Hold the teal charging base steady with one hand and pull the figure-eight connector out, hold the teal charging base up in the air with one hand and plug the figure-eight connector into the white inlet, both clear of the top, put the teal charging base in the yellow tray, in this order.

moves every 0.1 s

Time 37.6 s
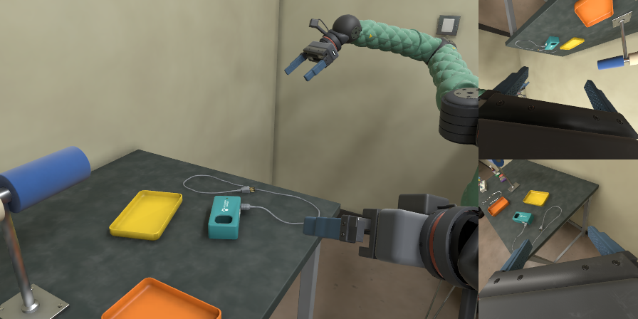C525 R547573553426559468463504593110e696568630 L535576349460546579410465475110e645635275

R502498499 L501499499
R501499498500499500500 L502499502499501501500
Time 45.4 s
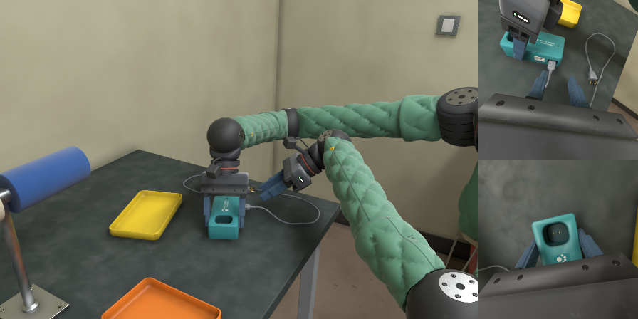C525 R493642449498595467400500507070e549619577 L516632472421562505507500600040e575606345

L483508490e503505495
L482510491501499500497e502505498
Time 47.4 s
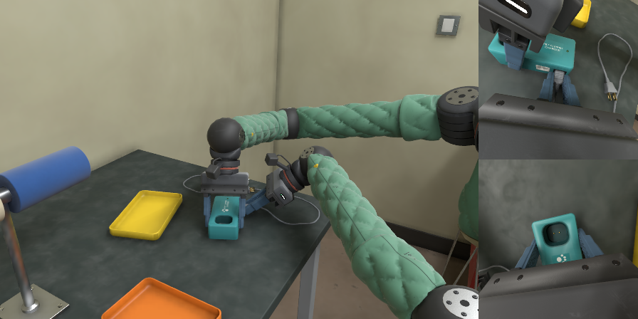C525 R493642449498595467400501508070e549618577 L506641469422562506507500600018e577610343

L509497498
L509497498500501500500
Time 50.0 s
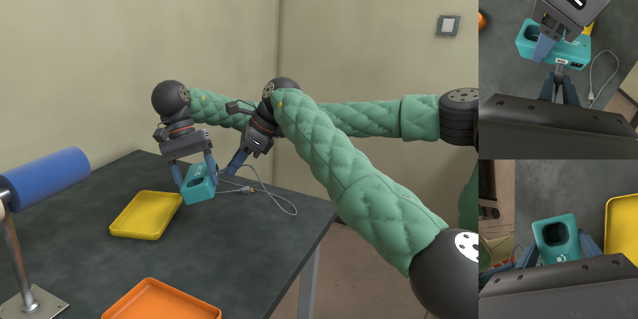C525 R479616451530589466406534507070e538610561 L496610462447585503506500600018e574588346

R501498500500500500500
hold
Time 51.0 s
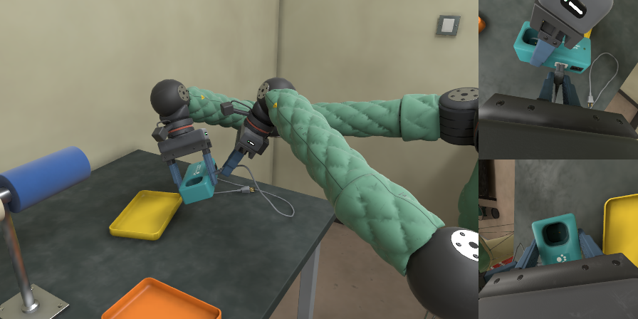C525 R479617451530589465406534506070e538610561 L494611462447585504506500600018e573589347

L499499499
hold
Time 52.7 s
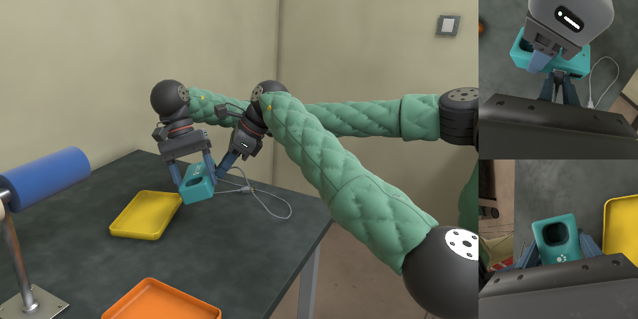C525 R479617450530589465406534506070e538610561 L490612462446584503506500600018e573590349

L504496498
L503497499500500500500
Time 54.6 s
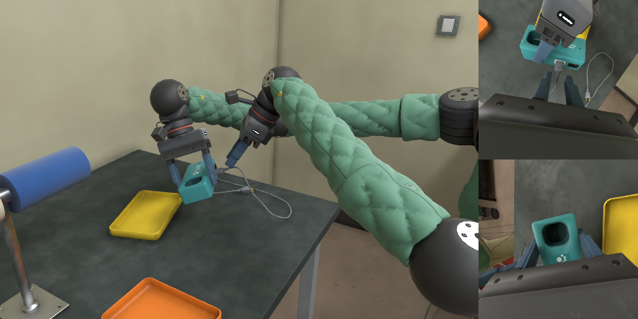C525 R478617451529589465406533507070e538610561 L498603462447584504507500600027e574584346

R480498503501503507500 L532473495
R469500504501504510500 L533478494
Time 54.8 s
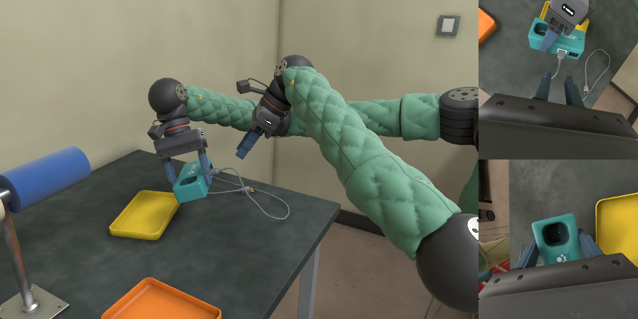C525 R475617451526590465405530509070e538610560 L503599461447584504507500600027e575582344

R458502505502504513500 L531483493
R451505507502505516500 L528489493
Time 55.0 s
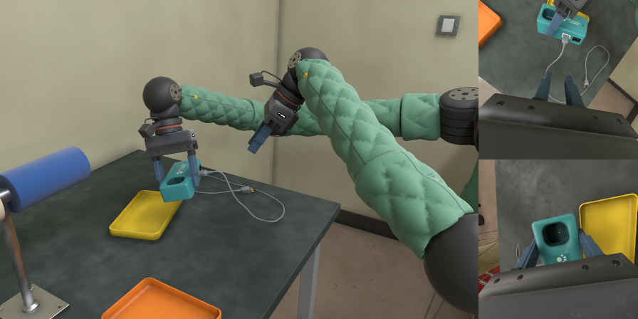C525 R465618453515593466403520512070e537609559 L511594459446584504507500600027e576581341

R452509507502505515500 L523493494
R455514508502505513500 L519494495
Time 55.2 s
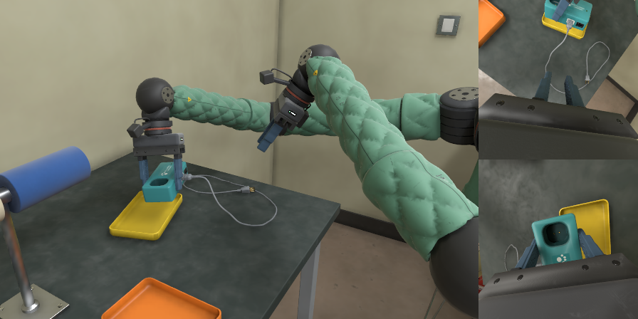C525 R454620454504594467402509516070e536608558 L516593458447584504507500600027e576580339

R465517506501504509500 L513495497
R476519504501502506500 L508497498
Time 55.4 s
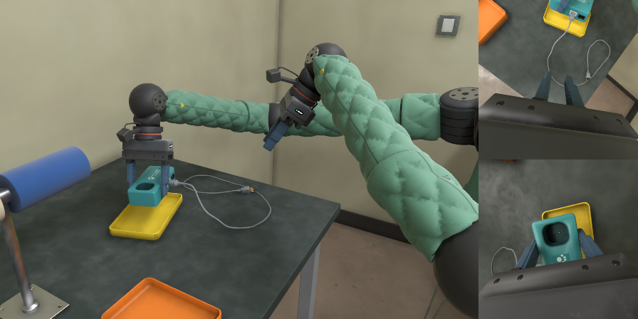C525 R446624456496595468402503519070e536609557 L518592457447584504507500600027e577580338

R486520503 L505498499
R493518501
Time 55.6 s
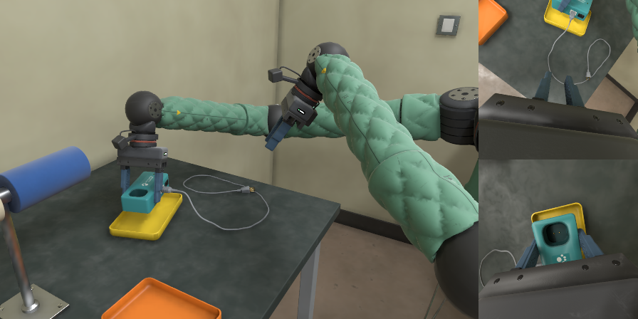C525 R442629457494595468402500519070e536610556 L519592457447585504507500600027e577580338

R498511500
R500506499
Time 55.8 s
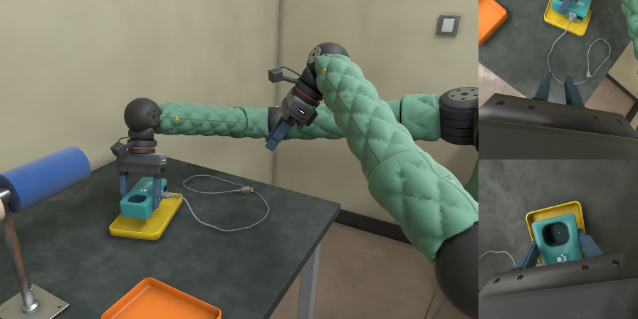C525 R442632457494595468402500519070e536611556 L519592457447585504507500600027e577580338

hold
hold
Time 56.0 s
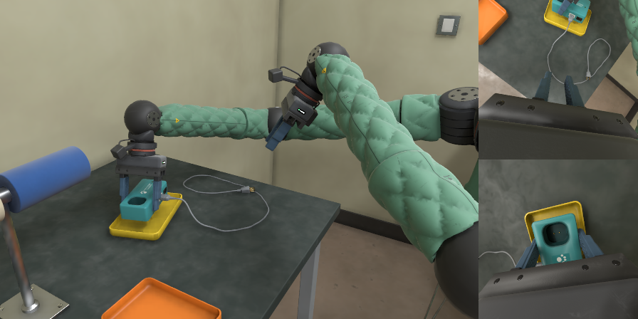C525 R441633457494595468402500519070e536612556 L519592457447585504507500600027e577580338

hold
R501501500
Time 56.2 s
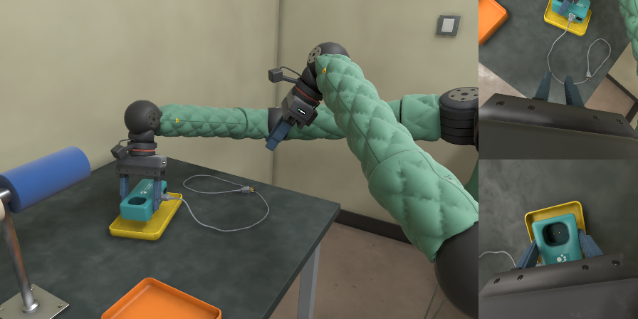C525 R441633457494595468402500519070e536612556 L519592457447585504507500600027e577580338

R501505500
R502508500
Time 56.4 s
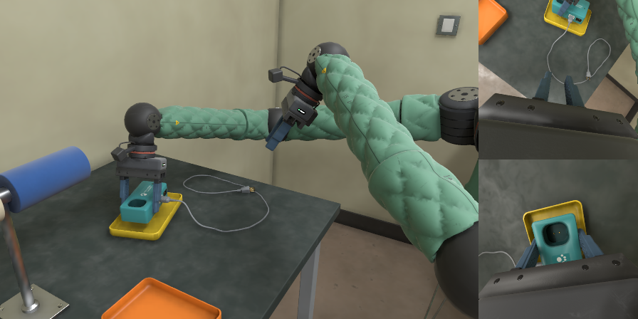C525 R441635457494595468402500519070e536612556 L519592457447585504507500600027e577580338

R502508500
R501507500
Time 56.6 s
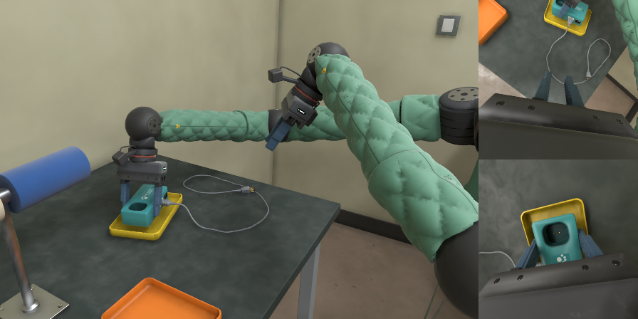C525 R442638457494595468402500519070e537613557 L519592457447585504507500600027e577580338

R501506500
R502504500
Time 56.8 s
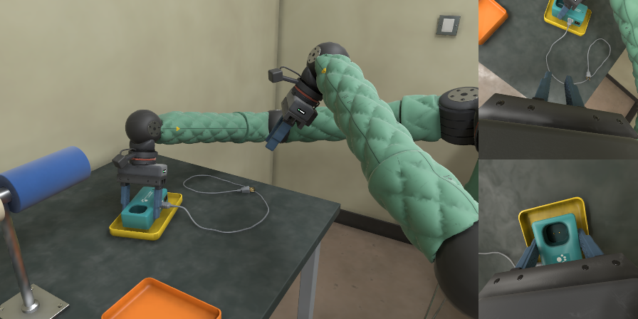C525 R441640457494595468402500519070e537614557 L519592457447585504507500600027e577580338

R502503500
R501501500
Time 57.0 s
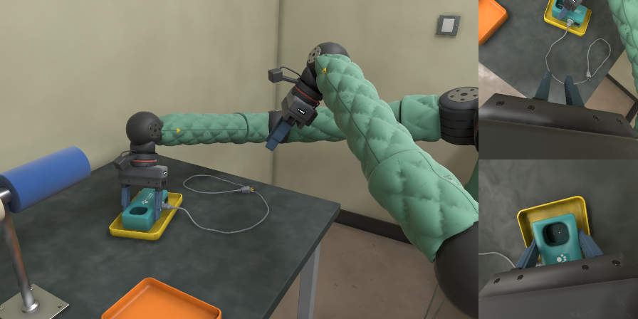C525 R442641457494595468402500519070e537615557 L519592457447585504507500600027e577580338

R501500499500500500500
hold
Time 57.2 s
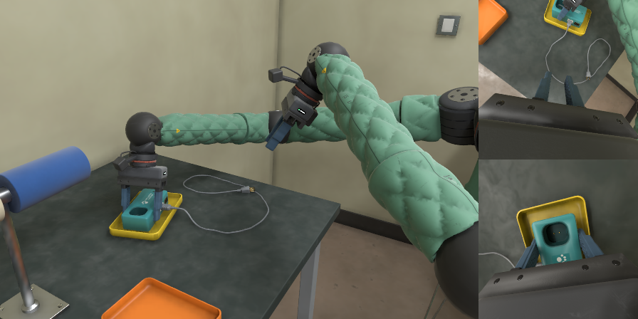C525 R442641457494595468402500519070e537615557 L519592457447585504507500600027e577580338

hold
R501499499500500501510
R501499500500500501509
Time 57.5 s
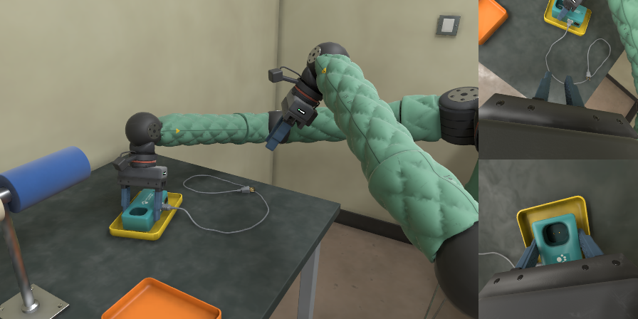C525 R442641457494595468402500519070e537615557 L519592457447585504507500600027e577580338

hold
hold
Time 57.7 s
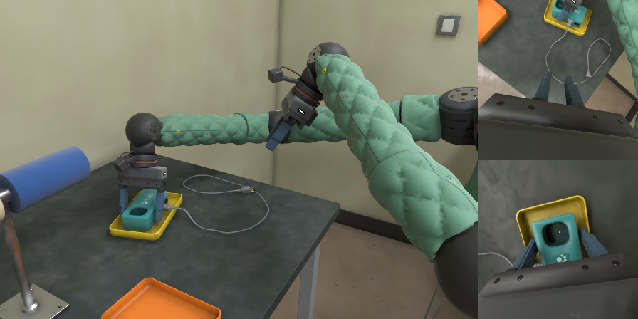C525 R441641457494595468402500519080e537615557 L519592457447585504507500600027e577580338

hold
hold
R502498499
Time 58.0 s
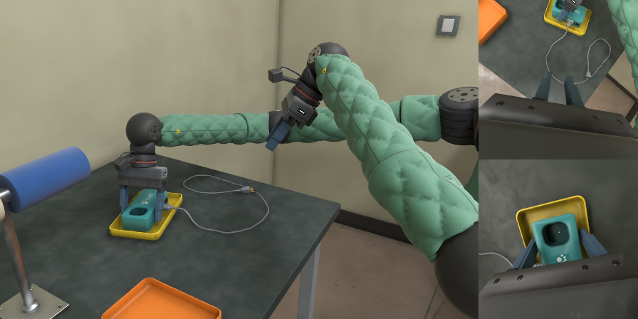C525 R441641457493595468402500519079e537615557 L519592457447585504507500600027e577580338

hold
hold
hold
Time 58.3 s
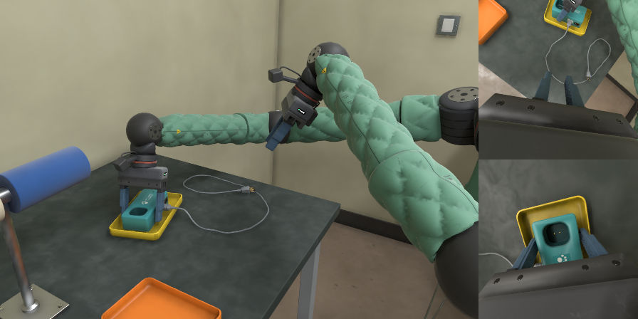C525 R442641457493595468402500519079e537615557 L519592457447585504507500600027e577580338

R501492502
R502486504500500499500
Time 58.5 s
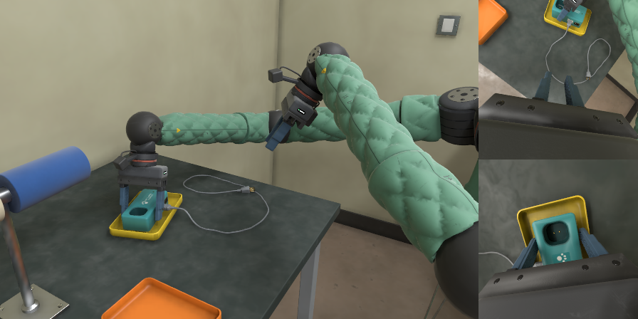C525 R442639458494595468402500519079e537615557 L519592457447585504507500600027e577580338

R502478506
R502472508
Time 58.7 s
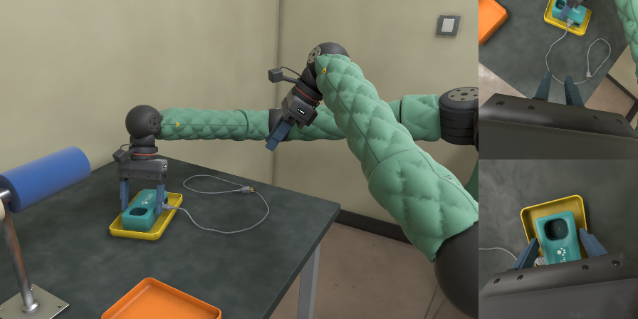C525 R442635459494595468402501519079e537613558 L519592457447585504507500600027e577580338

R504464511
R507460513
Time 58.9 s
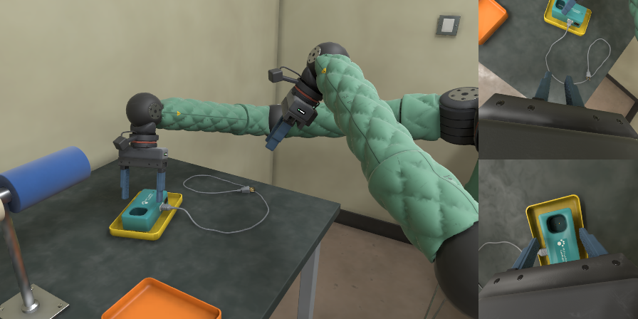C525 R443628461494595468402501519079e537610559 L519592457447585504507500600027e577580338

R512459514
R517462514
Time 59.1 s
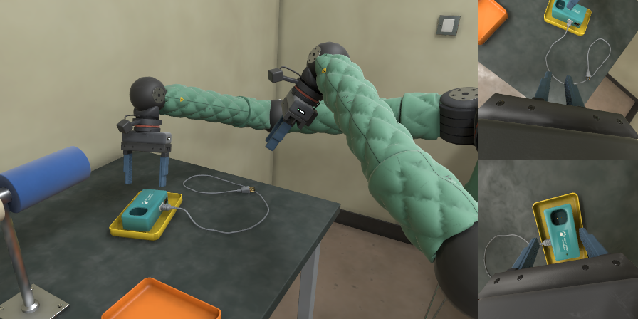C525 R446619465494595468402500519079e538607562 L519592457447585504507500600027e577580338

R520469513
R520475511
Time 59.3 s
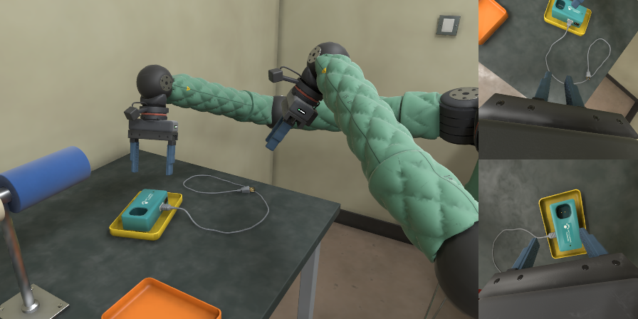C525 R450613467494595468402500519079e539605565 L519592457447585504507500600027e577580338

R516484507
R511490504
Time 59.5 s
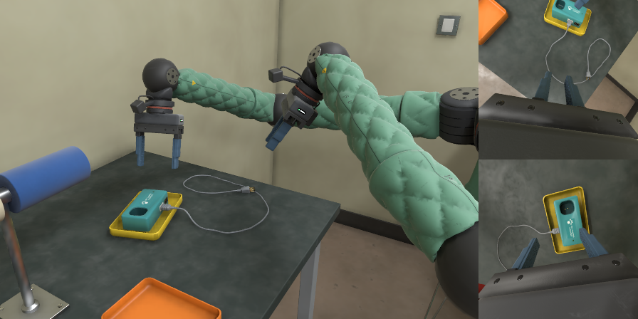C525 R452610469494595468402500519079e541604567 L519592457447585504507500600027e577580338

R506494501
R503497500
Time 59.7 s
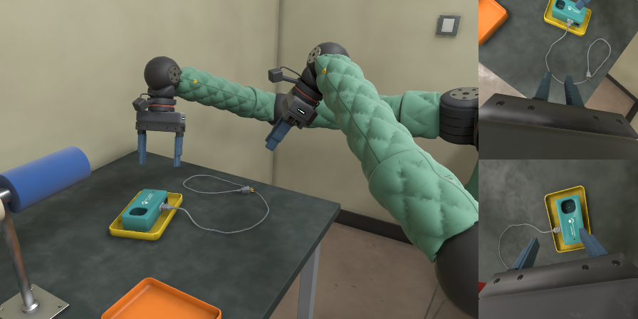C525 R453610469494595468402500519079e541603568 L519592457447585504507500600027e577580338

hold
L502498499
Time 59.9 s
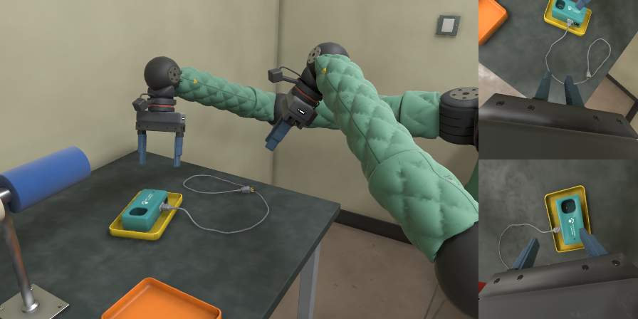C525 R453610469494595468402501519079e541603568 L519592457447585504507500600027e577580338

hold
hold
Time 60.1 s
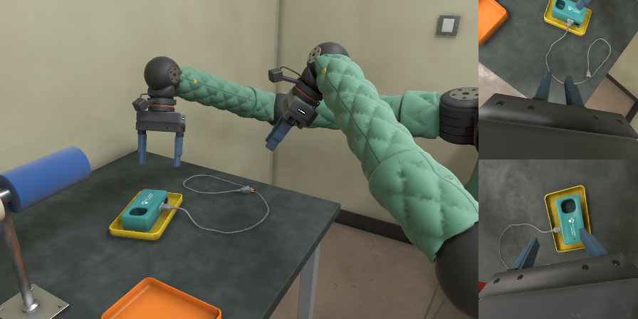C525 R453610469494595468402501519079e541603568 L519592457447585504507500600027e577580338

hold
hold
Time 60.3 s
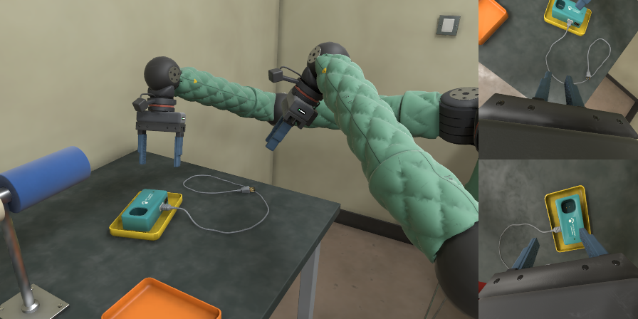C525 R453610469494595468402501519079e541603568 L519592457447585504507500600027e577580338

done
